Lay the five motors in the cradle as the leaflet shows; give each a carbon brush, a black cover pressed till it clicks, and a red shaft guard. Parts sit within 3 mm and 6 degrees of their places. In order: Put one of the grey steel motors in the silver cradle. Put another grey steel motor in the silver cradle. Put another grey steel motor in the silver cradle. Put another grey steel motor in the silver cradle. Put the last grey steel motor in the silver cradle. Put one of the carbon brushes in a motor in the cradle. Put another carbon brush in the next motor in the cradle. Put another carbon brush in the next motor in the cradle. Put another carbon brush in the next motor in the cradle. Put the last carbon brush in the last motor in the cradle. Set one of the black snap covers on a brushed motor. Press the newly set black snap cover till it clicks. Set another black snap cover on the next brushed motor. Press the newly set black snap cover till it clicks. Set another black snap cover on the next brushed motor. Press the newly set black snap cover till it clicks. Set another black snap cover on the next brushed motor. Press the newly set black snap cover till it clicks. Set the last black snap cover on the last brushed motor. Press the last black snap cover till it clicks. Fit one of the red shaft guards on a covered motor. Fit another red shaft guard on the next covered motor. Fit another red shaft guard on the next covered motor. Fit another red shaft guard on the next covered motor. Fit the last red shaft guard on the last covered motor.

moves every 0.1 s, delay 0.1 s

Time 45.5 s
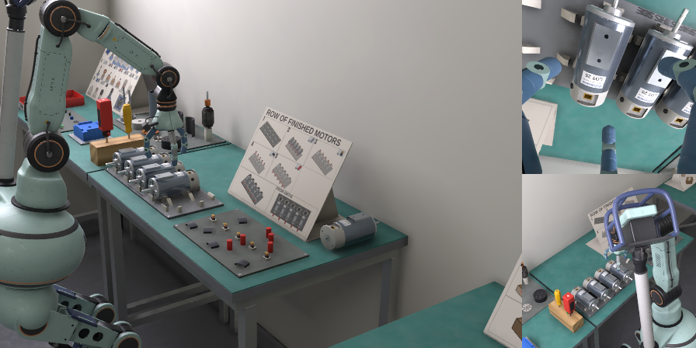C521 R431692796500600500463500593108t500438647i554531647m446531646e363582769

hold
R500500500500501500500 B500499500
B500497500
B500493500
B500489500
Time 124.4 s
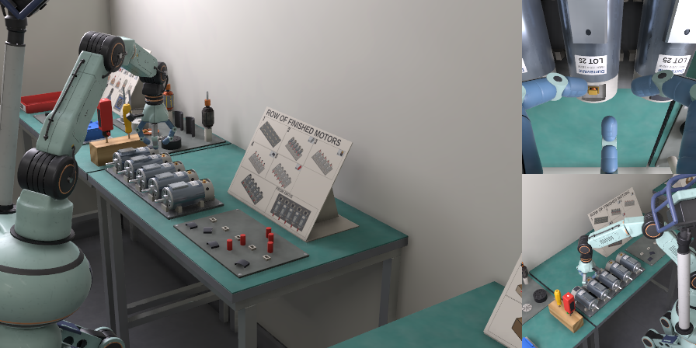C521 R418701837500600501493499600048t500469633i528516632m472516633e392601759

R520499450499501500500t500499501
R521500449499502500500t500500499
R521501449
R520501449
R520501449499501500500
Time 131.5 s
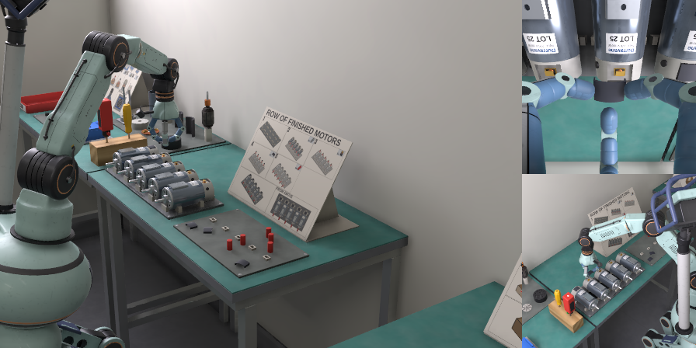C521 R424699840499600499494501600029t500475633i521513634m485509630e394606766

hold
hold
R501500500
R501505501500499500500
R501512500500497501500
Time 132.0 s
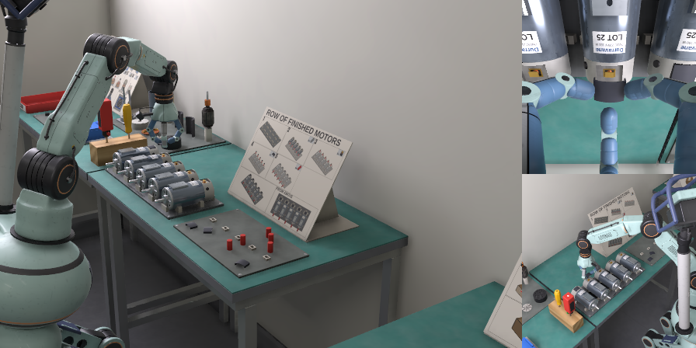C521 R423700841499600499494501600029t500475633i521513634m485509630e394607766

R501516500500497501500
R501514500
R500511500
R500509500
R500507500
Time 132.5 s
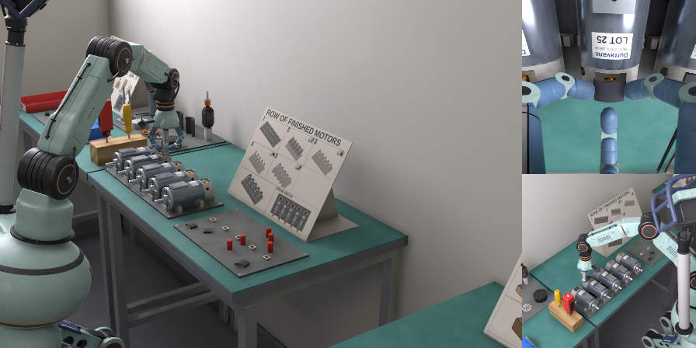C521 R424707841498600499491501600029t500475633i521513634m485509630e396609768

R500504500
hold
hold
Rt500502499i498497498
R499500500t500499500i499500500
R499498500t500498500i502501500m498501500
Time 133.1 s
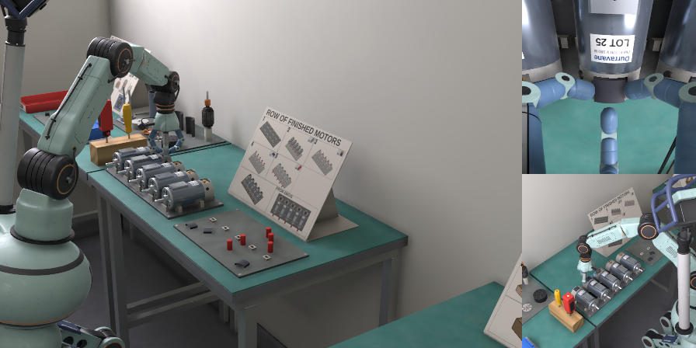C521 R424709841498600499491501600029t500475633i522513633m485509630e396609768

R498496499t500495500i504502500m496502500
R497494498501500499500t500496500m493504501
R496494497t500498500i502501500m493504502
R496495497500500499500
R497498497i500499499
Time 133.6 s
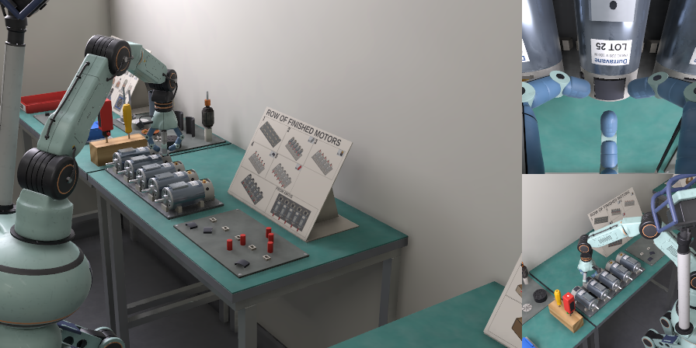C521 R422706840499600500491500600039t500471633i525515634m479512631e394607766

Rt500501500m498501501
hold
hold
R499500501t500507500i495497500m505497501
R499500501500499500500t500513500i490494500m510494500
R499501500i490494500
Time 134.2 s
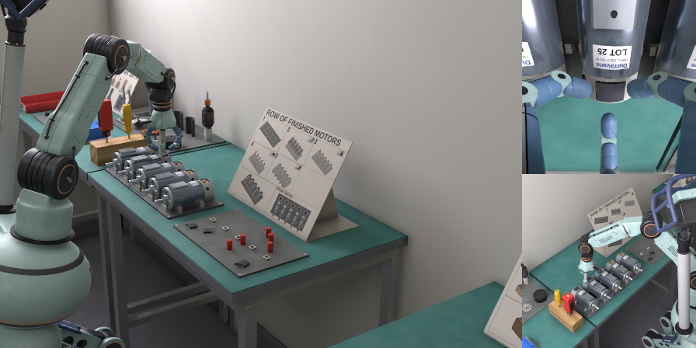C521 R421706840500600500491500600035t500475633i523513633m478512633e394607766

R500502500t500501498i497498498m503498498
Rt500505495i490494493m510494493
R500502500t500498499i497499499m503499499
R500502500t500506497i489494494m511494494
R500502500t500500503i502501504m497502504
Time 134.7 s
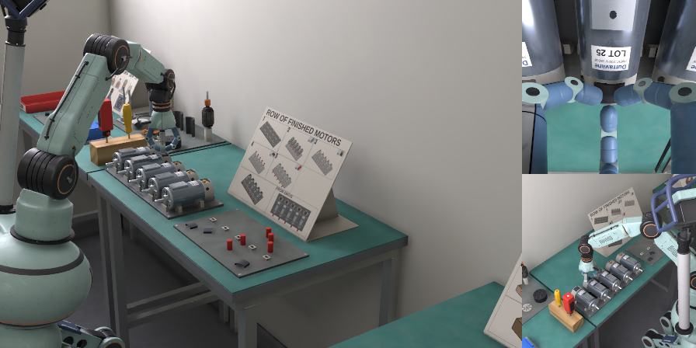C521 R421707840500600500490500600012t500484630i512507629m489506629e394607766

R500503500t500504499i496498498m504498498
R500505500t500497502i504502504m495503504
R500507500t500499502i503502503
R500508500
R500510500i504503503m495503504
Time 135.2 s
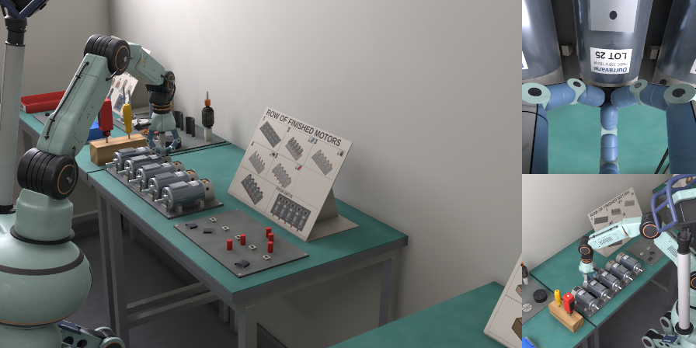C521 R421708840500600500490500600008t500486630i510506630m491505629e394607767

R500513500t500497504i505503504m494503505
R500513500i506503504m493503505
R500514501t500496505i506503505m492504506
Rt500495506i507503506
Rt500495507i508504507m491504508
Rt500494507i509504507m490505508
Rt500494508m489505509
R500513501t500486508i517508507m482509508
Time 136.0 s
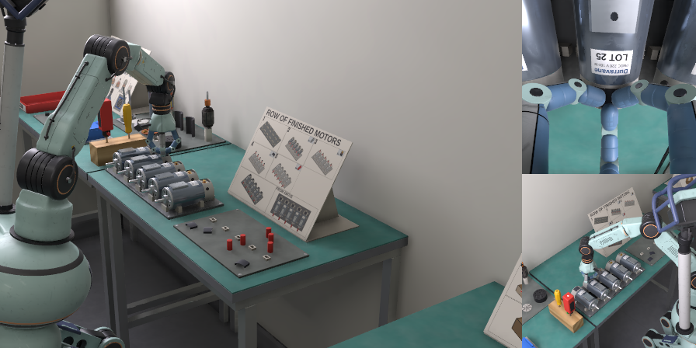C521 R421709840500600501490499600008t500487630i510506630m491506629e394608767

R500506501t500472508i528515506m470516507
R500500500t500468508i530516505m467517506
R500495500t500471505i524514501m474514502
R501488498t500493499i501501498m499501498
R504485490t500508497i491496498m510495497
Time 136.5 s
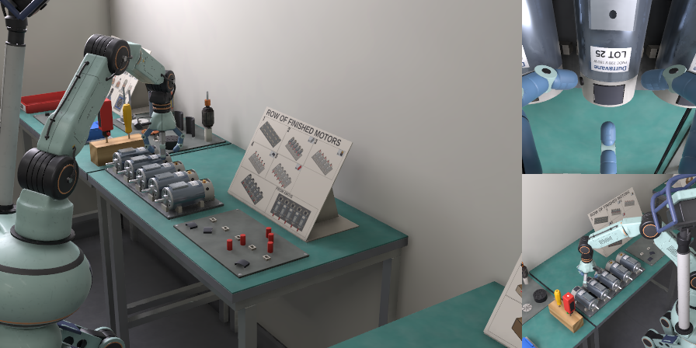C521 R421706840500600500490500600076t500454637i540522635m460522635e394607766

R509485480500499500500t500513497i488494498m513494498
R515489467500497500500
R518493456500497500500t500506497i496498499m504498499
R520495451500497500500t500505496
R522497450500496500500t500501499
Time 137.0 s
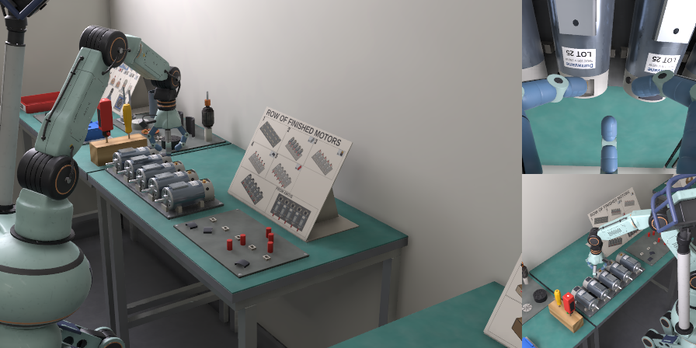C521 R429701821500600501486499599047t500469633i528516633m472516633e394597752

R522499451499496500500t500500499
R521499451499497499500t500498501
R521499451499497499500
R521500451499497500500
R521501451499497500500
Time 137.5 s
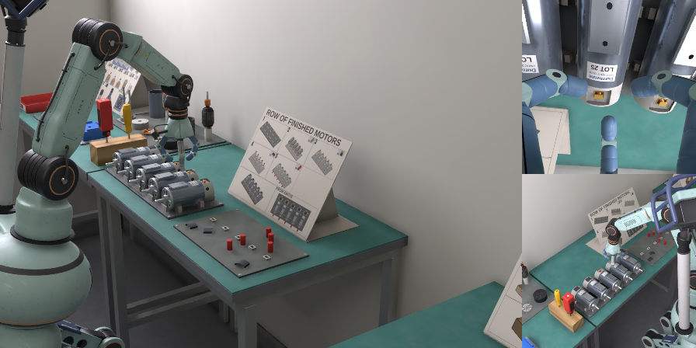C521 R441700794500600501479499598048t500468633i528516633m473516633e394590738

R522501451499497500500
R522501450499496500500
R521502451499496499500
R521502451499497499500
R522502451499497500500
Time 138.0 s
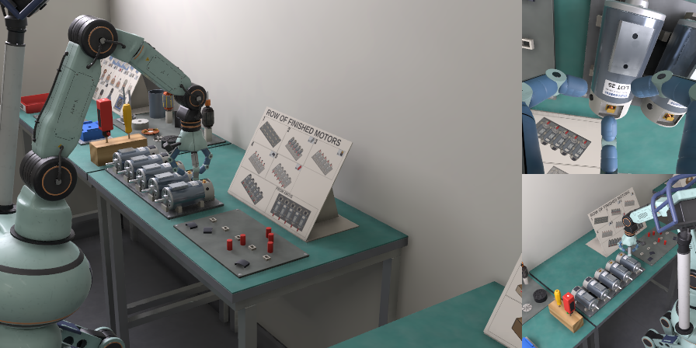C521 R453701767500600501473499596048t500468633i528516633m473516633e393587729

R522503450499497500500
R522504451499497499500
R521504451499496499500
R521504451499496500500
R522504451499497500500
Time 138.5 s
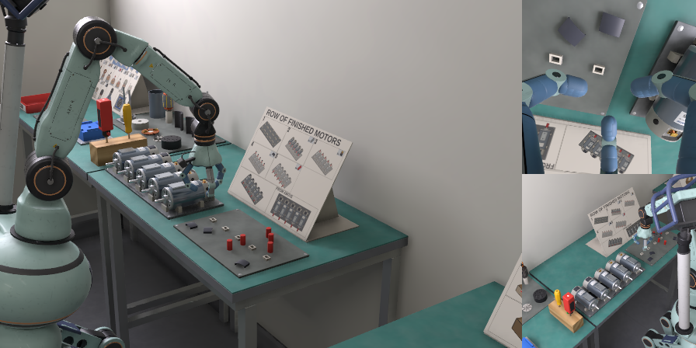C521 R465703740500600501466499594048t500468633i528516633m473516633e397588723

R523505451499497499500
R522506451499497499500
R522506451499497500500
R522507451499496500500
R522508451499496499500
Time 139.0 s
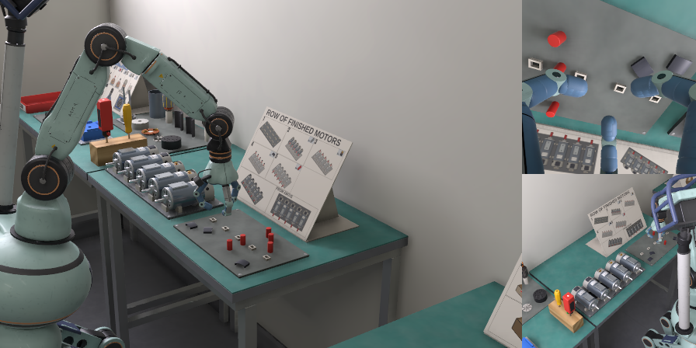C521 R477706713500600501460499592048t500468633i528516633m473516633e407592717

R522509451499497499500
R522509452499497500500
R521511454499497500500
R520513457499497499500
R516514465499497499500
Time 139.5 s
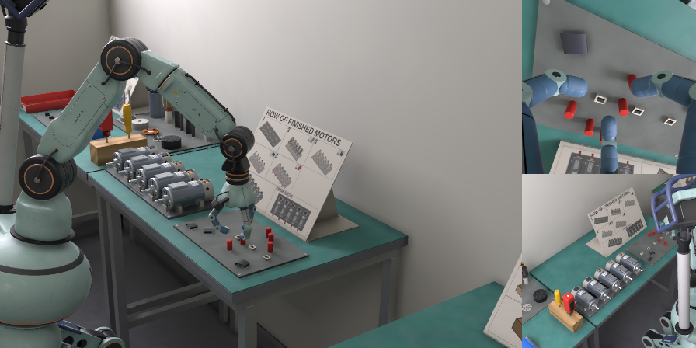C521 R488711687500600500455500589048t500468633i528516633m473516633e419599708

R512513474
R506507486
R502502496
R500500500
hold
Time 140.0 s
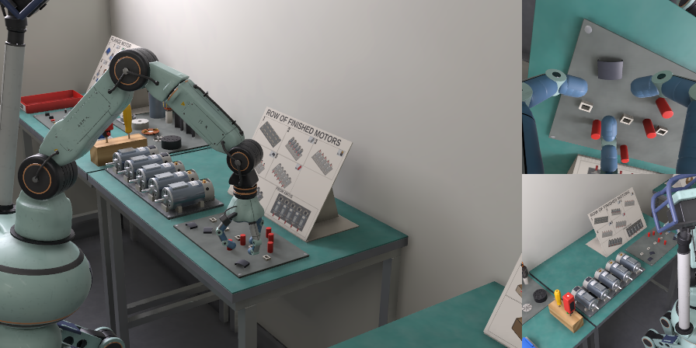C521 R491715680500600500454500589048t500468633i528516633m473516633e423603704

R500502500
R500511500
R499521500500501500500
R499524500
R500521500
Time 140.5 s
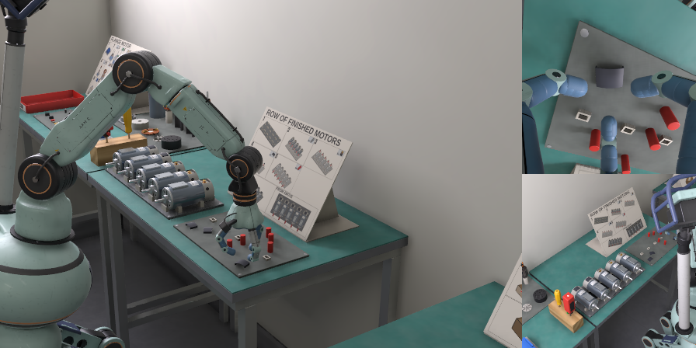C521 R491722680500600500454500589048t500468633i528516633m473516633e426605703

R500512500
hold
hold
hold
Rt500511500i490494500m510494500
hold
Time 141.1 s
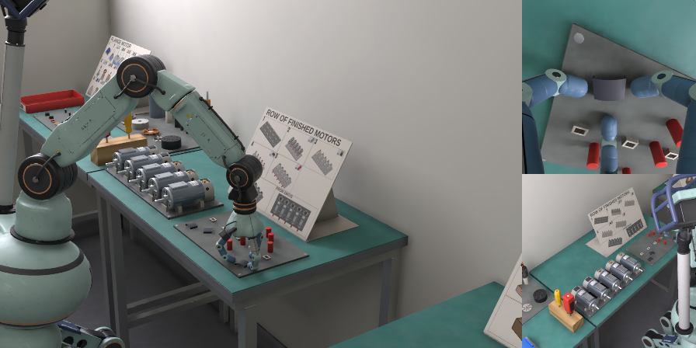C521 R491725680500600500454500589047t500468633i527516633m473516633e428607703

R500499500m509495500
Rt500499500i500499500
Rt500501498i497496497m501500499
Rt500503497i495495496m502499498
R500497500
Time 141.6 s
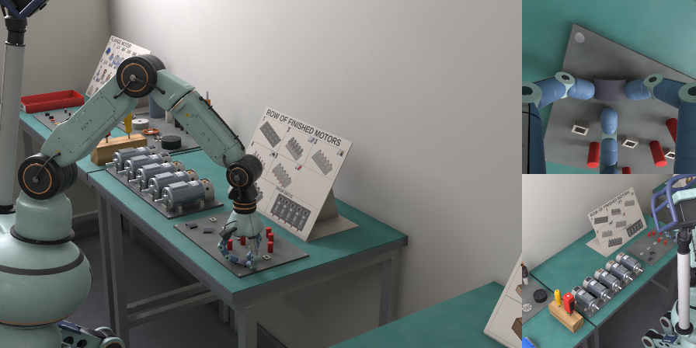C521 R491725680500600500454500589031t500475633i521513633m483510632e428607703

R499490501500501500500t500506497m502498498
R497484507t500505498
R493480519500502500500i496494497
R488480532500503500500m501500500
R484483542501504501500
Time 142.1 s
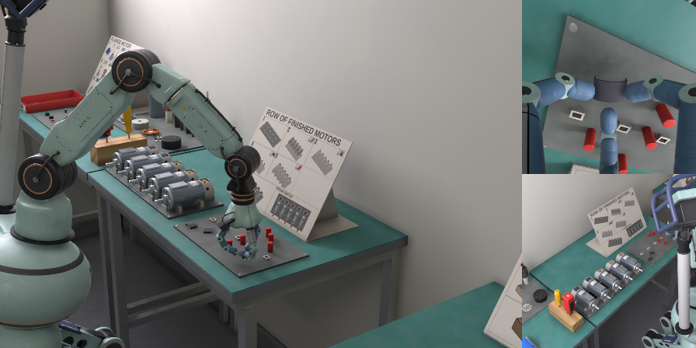C521 R489717685501600499457501590028t500475633i520514633m484508630e421601708

R482485547501504501500
R482487549500504501500
R481490549500504500500
R481491549501504500500
R481492549501504501500
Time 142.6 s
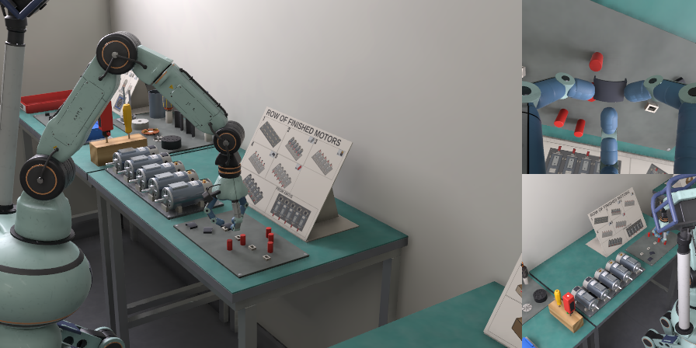C521 R479710711501600499464501593028t500475633i520514633m485509630e409593718

R482493549500504501500i497493497
R482493549500504501500
R481493550501504501500
R481494550501504500500
R482494550501504500500
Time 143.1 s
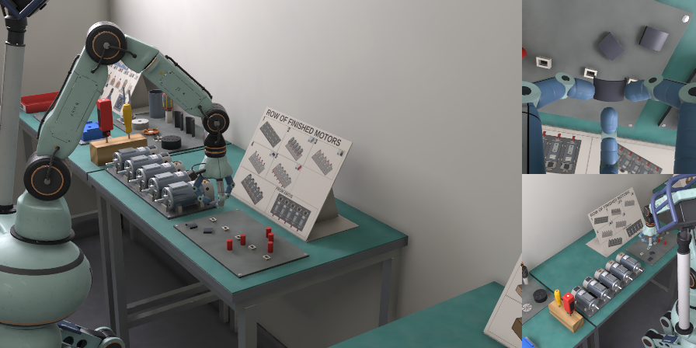C521 R468706738500600499471501596028t500475633i521514633m485509630e400590725

R481495550501504501500
R482495549501504501500
R482495550501504501500
R481495551501504500500
R481496550501504500500
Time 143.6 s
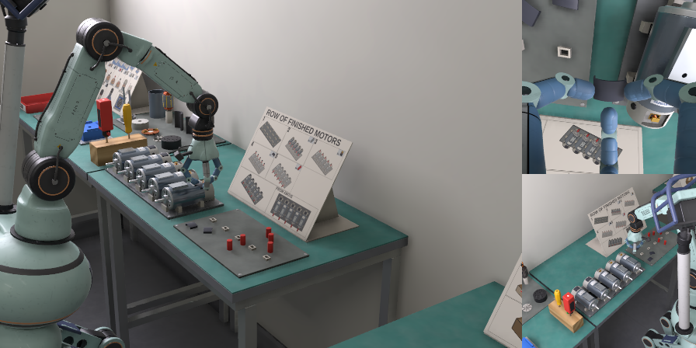C521 R458703766500600499479501598028t500475633i521514633m485509630e397590731

R482496550501504501500
R482497550500504501500
R481497551500504501500
R481497550501504500500
R481497550501504500500
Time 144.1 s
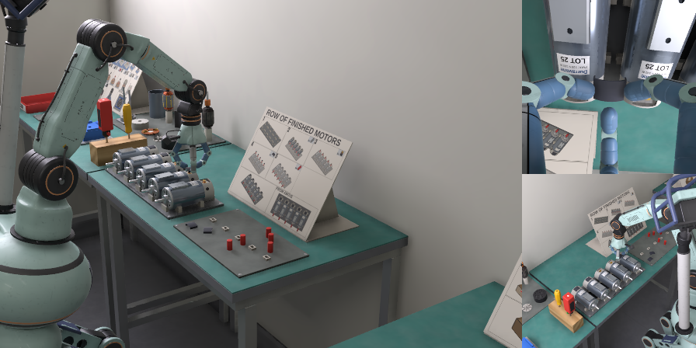C521 R447701793500600498487502599028t500475633i521513633m485509630e397593741

R482498548501504501500
R483498548501504501500
R484498542501503500500
R487499533501502500500
R492499521
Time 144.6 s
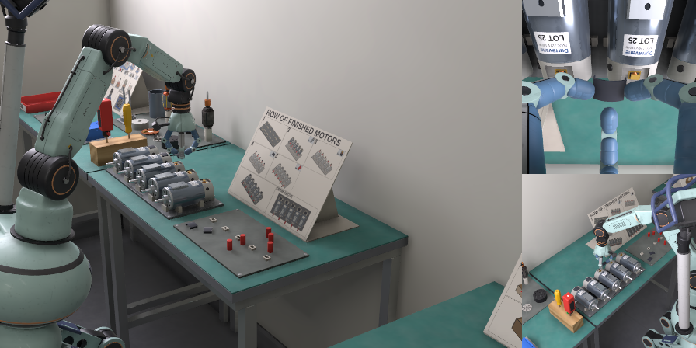C521 R438700818500600499493501600028t500475633i521513633m485509630e397599753

R497500509
hold
R500500500
hold
R500504500500499499500
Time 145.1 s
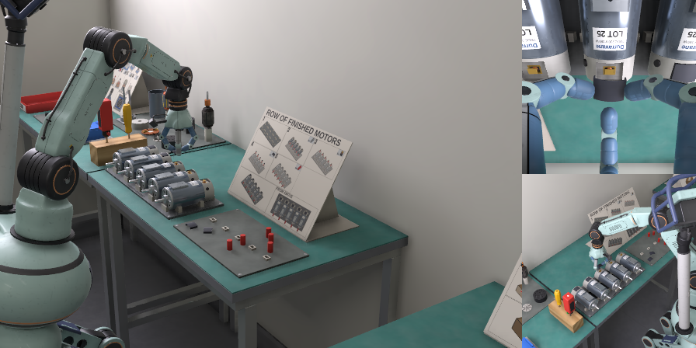C521 R436700822499600499494500600028t500475633i521513633m485509630e397600754

R500512500500497497500
R499516500500496496500
R499516499
R500512500
R500509500
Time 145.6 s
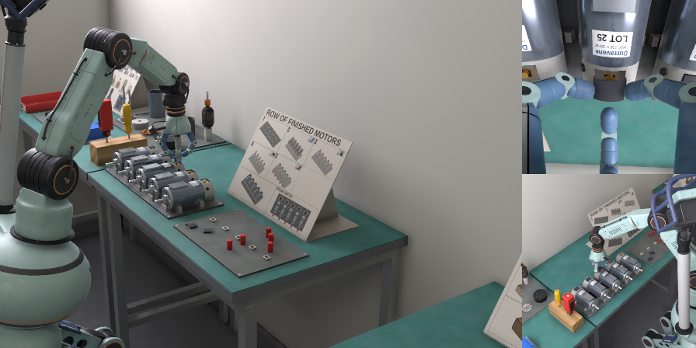C521 R436707822503600499490501599028t500475633i521513633m485509630e398601756

R500506500
R500503500
hold
R500501500
hold
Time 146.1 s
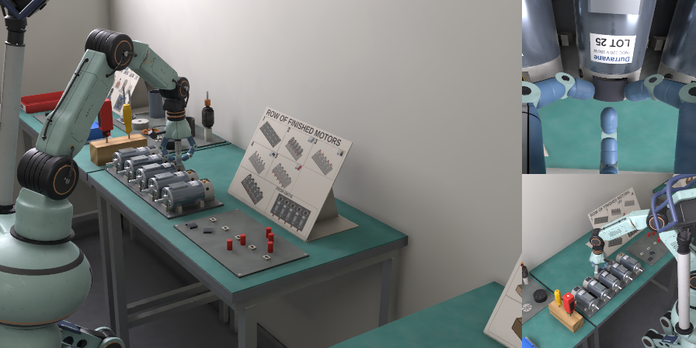C521 R436709822503600500490501599028t500475633i521513633m485509630e398601756

hold
Rt500502499i498496499
R500500500t500499500i499500500
R500498499t500498500i502501500m498501500
R499496498500500501500t500496500i504502500m496502500
R497494497t500496500i505502500m496503500
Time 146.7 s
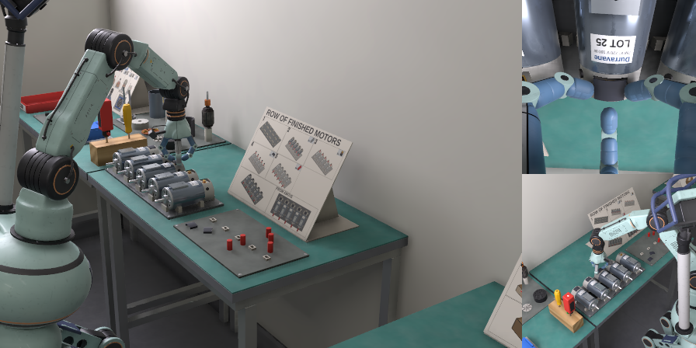C521 R436708822503600500490501599032t500473633i522514633m484509630e398601756

R495494497500500502500i502500500m494504501
R495495497500500502500t500500499m494503502
R497498498500500502500
R498499499
Rm498501501
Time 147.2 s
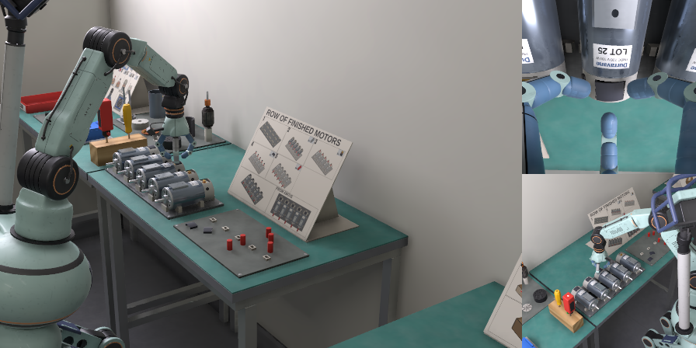C521 R434706820500600500490500599039t500472632i524514633m477513632e397600754

R500500500
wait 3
R500501500t500512500i490493500m510494500
hold
R500502500t500508500i493495500m508496500
Rt500502498i494497496m506497496
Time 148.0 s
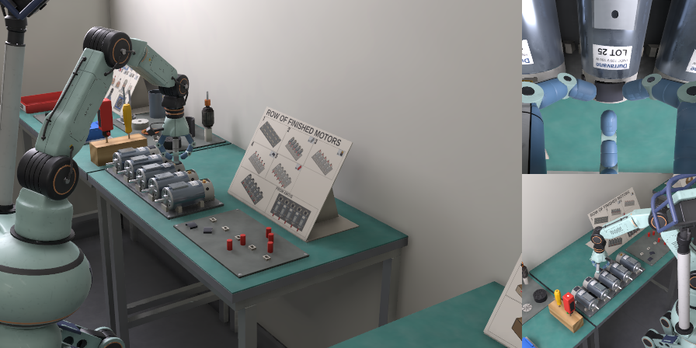C521 R434706820500600500490500599022t500482632i517509633m483509633e397600754

R500502500t500500501i498499500m503499500
Rt500501500
R500502500t500500501i501500501m499500501
R500502500t500507496i490494494m509494494
R499503500t500501500i499500500m501499500
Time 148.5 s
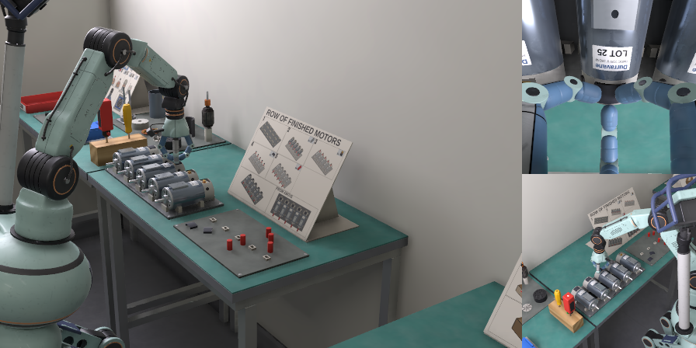C521 R434707820500600500490500599016t500483632i514508632m487508632e397600755

R500504500t500505497i493497496m507496496
R500507500t500498502i504503503m496503503
R500509500i504502502m496503503
R500510500t500497504m493504505
R500512500500500500500t500496505i506503505
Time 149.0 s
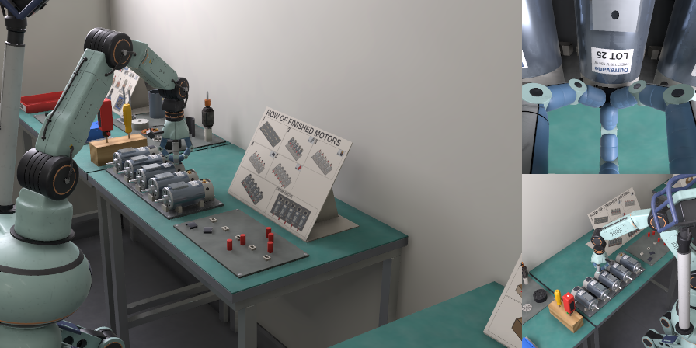C521 R434709820500600500490500599006t500487629i509506629m492505629e398601755

R500513500i507503505m492505506
Rt500494506i508504506m490505507
R500514500t500494507i509504507m489505508
Rt500493508i510504508m488506509
Rt500492508i511505508m487506509
Rt500491509i512505509m486507510
R500513500t500483509i519509508m480511509
R500506500t500469509i531515507m468517507
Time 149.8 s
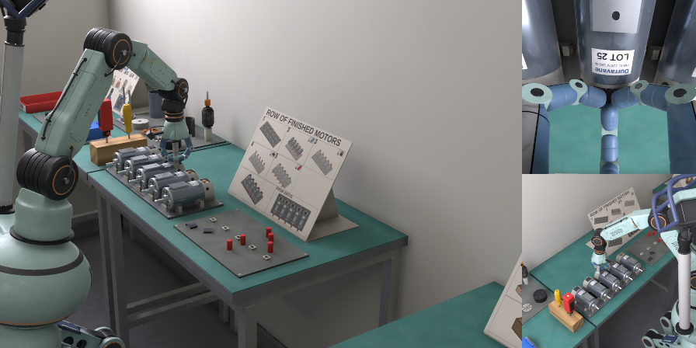C521 R434709820501600501490499599007t500488629i510506629m490506629e398601755

R500500500t500465509i533517506m466519506
R500496500t500470505i527515502m478512502
R500489499t500498498i509505499m502499497
R503484491501502499500t500511496i491496497m511494497
R507483481501504499500t500515496i485493498m512494498
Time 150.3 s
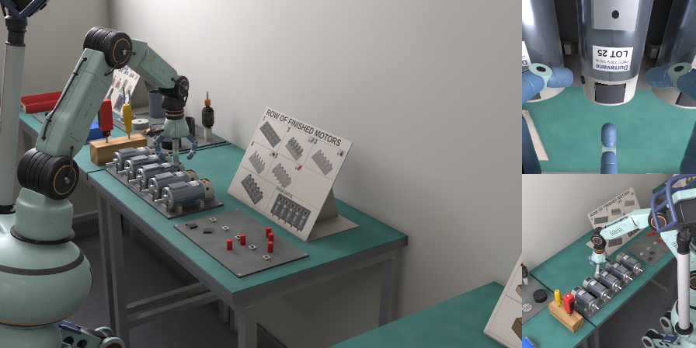C521 R434705820500600500490500600074t500456637i542523635m463521634e397598752

R511487468501506498500i487494498
R514493458501508498500t500506497
R517496452501509498500t500502499
R518498450501509497500t500501499
R517500451501509497500
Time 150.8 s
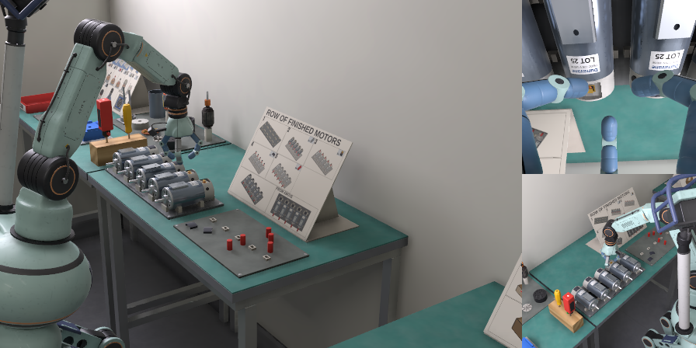C521 R442700799504600503504497600048t500469633i528516633m472516633e393590738

R517501451501509497500t500499501
R517502451500509497500
R517503450500509497500t500499500
R517505451500510497500t500500499
R518506452500510497500
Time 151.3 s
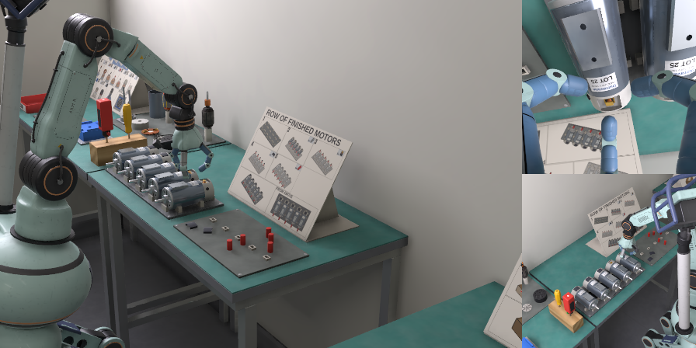C521 R451701772510599504520494598048t500468633i528516633m472516633e389586727

R518507452500509497500
R517507452500509496500
R517510452499509496500
R517512453499509497500
R517515455499509497500
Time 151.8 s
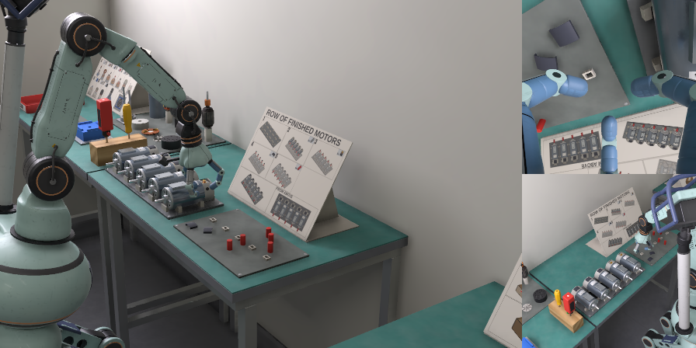C521 R461706746516599503537491593048t500468633i528516633m472516633e390585723

R515517458499508497500
R512517467499507497500
R508516477499505498500
R505510488499503499500
hold
